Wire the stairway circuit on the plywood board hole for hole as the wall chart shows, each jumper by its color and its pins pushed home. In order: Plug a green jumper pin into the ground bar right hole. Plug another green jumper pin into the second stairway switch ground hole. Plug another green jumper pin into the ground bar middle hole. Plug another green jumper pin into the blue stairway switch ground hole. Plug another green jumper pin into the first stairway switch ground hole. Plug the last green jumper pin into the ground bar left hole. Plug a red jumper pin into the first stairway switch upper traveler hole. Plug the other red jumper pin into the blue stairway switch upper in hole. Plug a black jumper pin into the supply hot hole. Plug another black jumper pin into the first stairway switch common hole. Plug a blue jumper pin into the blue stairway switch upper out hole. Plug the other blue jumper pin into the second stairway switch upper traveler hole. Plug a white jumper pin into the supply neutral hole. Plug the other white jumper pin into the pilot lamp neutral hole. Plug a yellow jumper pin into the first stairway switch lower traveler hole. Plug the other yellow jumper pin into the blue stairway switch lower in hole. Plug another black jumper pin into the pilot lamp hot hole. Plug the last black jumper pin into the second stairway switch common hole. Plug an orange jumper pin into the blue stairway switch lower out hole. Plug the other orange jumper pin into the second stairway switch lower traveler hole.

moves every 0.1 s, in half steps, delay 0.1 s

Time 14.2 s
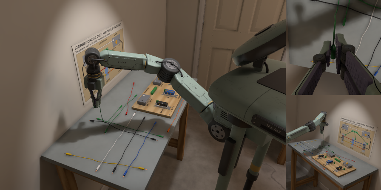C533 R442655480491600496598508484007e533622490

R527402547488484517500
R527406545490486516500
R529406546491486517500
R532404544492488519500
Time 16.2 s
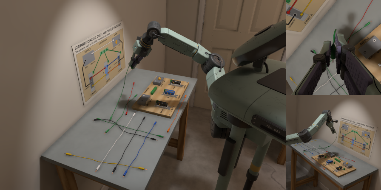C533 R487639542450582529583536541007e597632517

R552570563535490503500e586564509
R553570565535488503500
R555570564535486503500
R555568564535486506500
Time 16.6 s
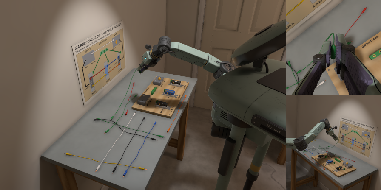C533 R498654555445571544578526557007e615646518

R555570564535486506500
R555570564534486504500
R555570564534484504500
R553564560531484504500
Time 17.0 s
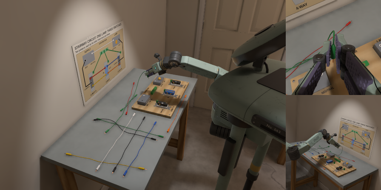C533 R510668568437556554571512570007e631664513

R549562556528486503500
R539558546522490503500
R530554535515492503500
R516544520508494501500
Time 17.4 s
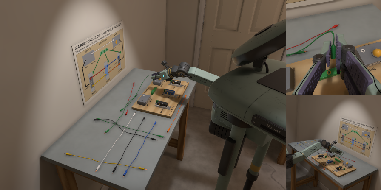C533 R519681578431546556564501577007e640678507

R507534509
R501524502
R502516499
hold
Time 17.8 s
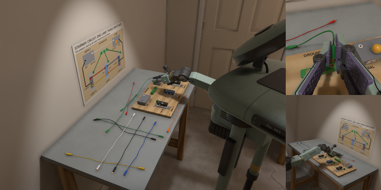C533 R520686579431545556563500578007e640682506

hold
hold
R498510501
R498520501
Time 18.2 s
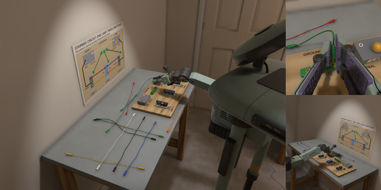C533 R520687579431545556563500578007e640682506

R496524501
R497518502
R495512504
R497508502
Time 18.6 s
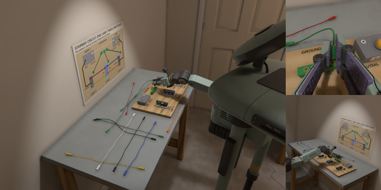C533 R519691580431545556563500578007e640684505

R498508501
R498510501
hold
hold
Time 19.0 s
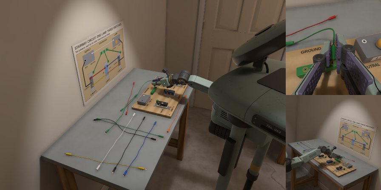C533 R519691580431545556563500578007e639685505

R502506499
R503504498
R506502495e509496495
R508502494e509494495
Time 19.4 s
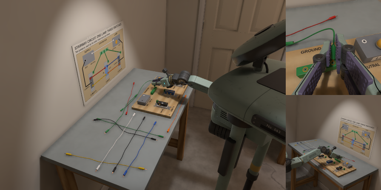C533 R519691580430544557563500578007e640685505

R509502493e511496494
R511504491e511496494
R511504491e511496494
R509506493e506500495
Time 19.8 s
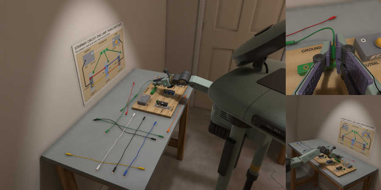C533 R520691579430543557563500578007e641685504

R506510495e505500496
R505516496e505500496
R505520496e505504496
R503524498e502510496
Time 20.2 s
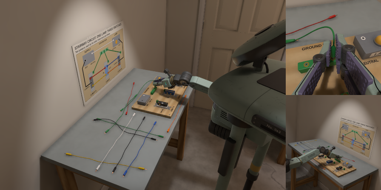C533 R521692578430543557563500578007e642686503

R502528499e499508498
R500528500e500502500
Re501496502
hold
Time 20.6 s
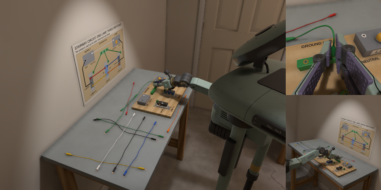C533 R521693578430543557563500578007e642688503

hold
hold
hold
hold
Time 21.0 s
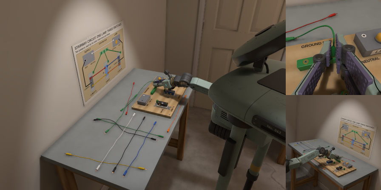C533 R521693578430543557563500578007e642687503

hold
hold
hold
R501510502
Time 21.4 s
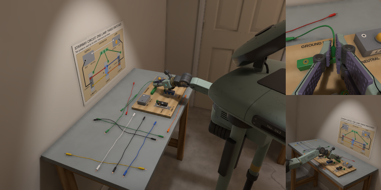C533 R521693578430543557563500578007e642687503

R501502502496500498510
R501500502498500497507
hold
hold
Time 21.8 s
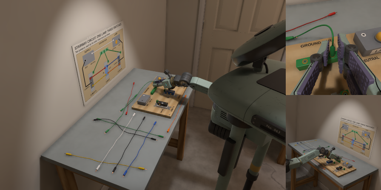C533 R521693578431545557563500578014e642686503

R500500497
R505498496
R509494493
R517488486
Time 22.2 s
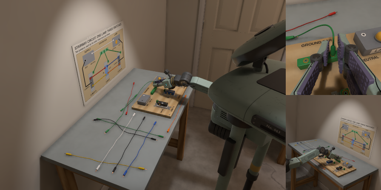C533 R522692577431545557563500578014e643686503

R522484480
R522480483498500497500
R515478490494500492500
R511464491486500486500
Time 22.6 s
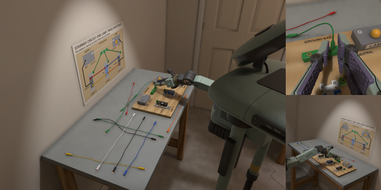C533 R526688574432547556563500578014e647682501

R510448490480502478500
R504430489474504470500
R493424485470506465500
R475428474468514466500
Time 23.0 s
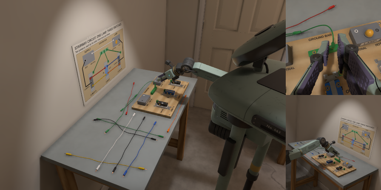C533 R527676572445569547565501576014e640659507

R456438463471526469500
R436458451476538476500
R420472441478546482500
R411488435480548485500e368434523
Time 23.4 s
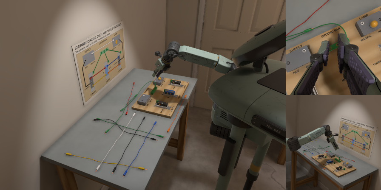C533 R515666561469585542582501557014e618636514

R411498435480548488500e360468523
R408502432477550490500e356476514
R408504432477550493500e359478502
R407502430478550495500
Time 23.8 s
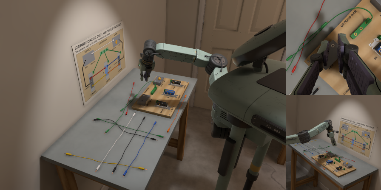C533 R496666548490593535597501525014e589629516

R408508432476550496500
R417524440476550499500
R423540444476550501500
R432562449477548503500
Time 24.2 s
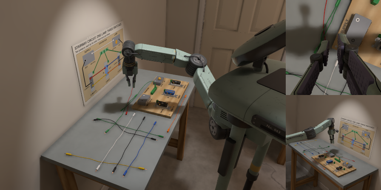C533 R478670535502598519599500488014e564630513

R439576454477548506500e445538495
R450578463481544508500
R457570468483538508500
R470552478488526507500
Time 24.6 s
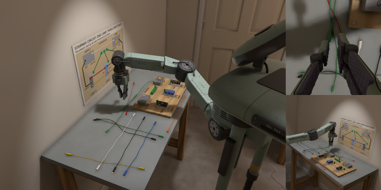C533 R467686526502600504590500457014e554639513

R482532486491516505500
R491514495497508502500
hold
R500500500
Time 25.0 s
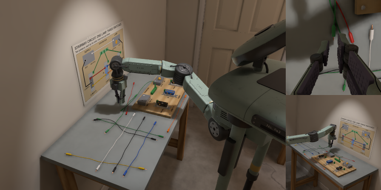C533 R464690524500600500587500451014e553641513

hold
hold
hold
R504508505
R505520509500502500500
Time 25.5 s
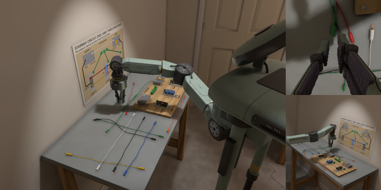C533 R464690525500600500587500451014e553641513

R510536515
R510546520500502500500
R512548519500502500500
R508544514500502500500
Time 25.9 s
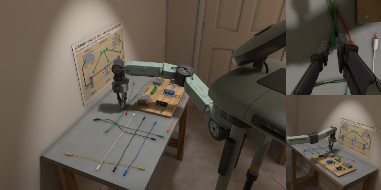C533 R466699528500600500586500449014e555645515

R505536509
R502526503
R500516500
R500508500
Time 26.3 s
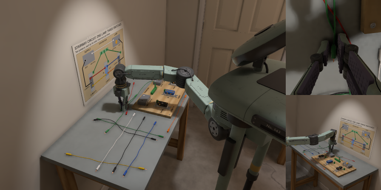C533 R467704529500600500586500449014e556648516

R500508500
hold
hold
hold
R500508500500500500486
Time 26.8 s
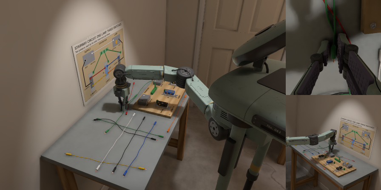C533 R467704529500600500586500449014e556648516

hold
hold
hold
hold
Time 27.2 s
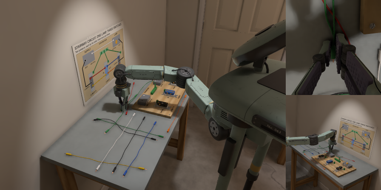C533 R467705529500600500586500449008e557648516

hold
R496506501
R496498501
R495490504
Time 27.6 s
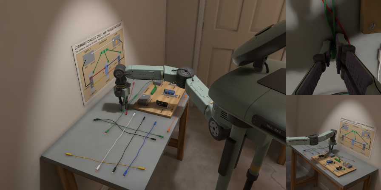C533 R467704529500600500586500449007e556648516

R489484511
R482482519
R477494526
R478506527
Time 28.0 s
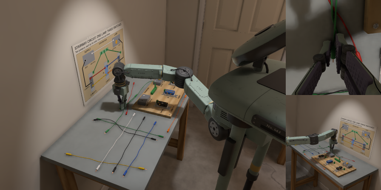C533 R464702532500600500586500449007e552648514

R486514518
R493514508500500500510
R498510501500500500506
hold
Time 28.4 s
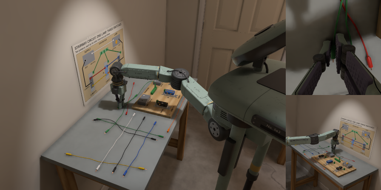C533 R462704535500600500586500449011e549649513

hold
hold
R500504500
R500506500
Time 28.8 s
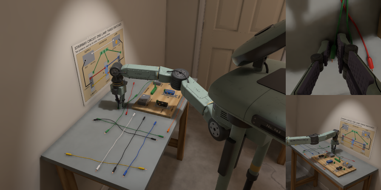C533 R462704535500600500586500449013e549649513

R500506500
hold
hold
hold
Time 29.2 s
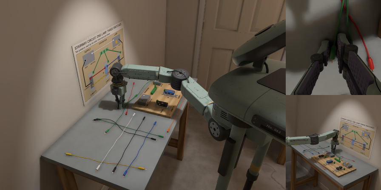C533 R462705535500600500586500449013e549650513

R500504500500500500493
R500504500500500500493
R500504500500500500493
R500502500500500500489
hold
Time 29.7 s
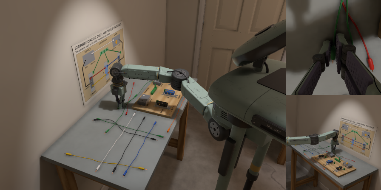C533 R462705535500600500586500449008e549650513

hold
hold
hold
hold
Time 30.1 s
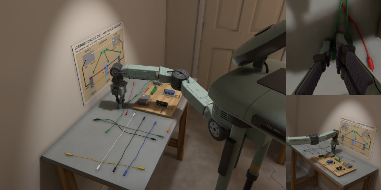C533 R462705535500600500586500449007e550650513

R498492501
R498480501
R500464500
R502456499
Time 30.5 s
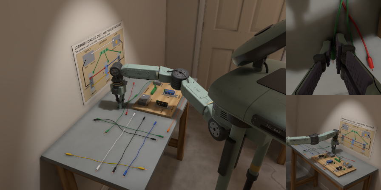C533 R462702535500600500586500449007e549648513

R500460500
R499472498
R499486498
R500494500
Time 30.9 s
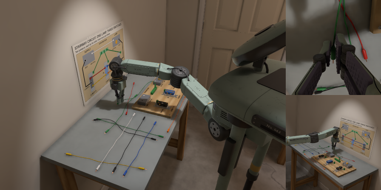C533 R462695535500600500586500449007e548645512

hold
hold
R505490506502498499500
R513476513506492498500
